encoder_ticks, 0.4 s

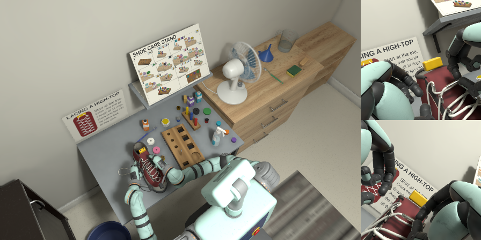R joints 50 13 -60 101 -11 -89 108, 556 68 153, 72 17 -67, 68 -2 73, 0, tips 15 32 91, 16 43 92, 6 37 55. L joints 19 16 -2 114 59 -60 26, 554 128 145, 35 -62 -71, -86 9 -50, 6, tips 14 -26 90, 15 -53 92, 5 -36 62. Torso joints 233. Base. Camera -18 365 1505, 42 -36 -83, -62 -78 3
2619,2199,1364,3193,1920,1036,3277,0,15,32,91,16,43,92,6,37,55,2270,2226,2026,3346,2717,1369,2345,6,14,-26,90,15,-53,92,5,-36,62,233,0,0,2048

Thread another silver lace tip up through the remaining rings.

2607,2229,1356,3215,1894,1051,3292,0,15,37,89,17,38,89,6,37,55,2259,2192,2009,3411,2598,1333,2399,6,14,-26,90,15,-53,91,5,-36,62,233,0,0,2048
